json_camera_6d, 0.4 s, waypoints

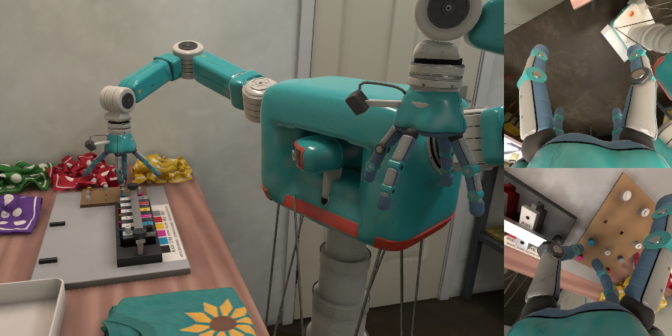R -354 27 1206, -3 96 29, -8 -29 95, 21, tips 0 -17 123, 96 0 108, 0 17 123, -96 0 109. L 211 27 558, -3 96 29, -64 -24 73, 126, tips 0 73 123, 73 0 123, 0 -73 123, -73 0 123. Base. Camera 488, 3 -95 -30
{"right": {"position": [-0.354, 0.027, 1.206], "rotation": [-0.996, -0.003, -0.086, -0.082, -0.291, 0.953], "gripper": 0.021, "thumb": [0.000, -0.017, 0.123], "index": [0.096, 0.000, 0.108], "middle": [0.000, 0.017, 0.123], "ring": [-0.096, 0.000, 0.109]}, "left": {"position": [0.211, 0.027, 0.558], "rotation": [-0.770, 0.161, -0.617, -0.637, -0.243, 0.731], "gripper": 0.126, "thumb": [0.000, 0.073, 0.123], "index": [0.073, 0.000, 0.123], "middle": [0.000, -0.073, 0.123], "ring": [-0.073, 0.000, 0.123]}, "base": [0.000, 0.000, 0.000]}

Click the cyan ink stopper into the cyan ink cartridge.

{"right": {"position": [-0.359, 0.071, 1.226], "rotation": [-0.997, -0.006, -0.079, -0.074, -0.291, 0.954], "gripper": 0.021, "thumb": [0.000, -0.017, 0.123], "index": [0.096, 0.000, 0.108], "middle": [0.000, 0.017, 0.123], "ring": [-0.096, 0.000, 0.109]}, "left": {"position": [0.210, 0.027, 0.558], "rotation": [-0.770, 0.161, -0.617, -0.637, -0.243, 0.731], "gripper": 0.126, "thumb": [0.000, 0.073, 0.123], "index": [0.073, 0.000, 0.123], "middle": [0.000, -0.073, 0.123], "ring": [-0.073, 0.000, 0.123]}, "base": [0.000, 0.000, 0.000]}
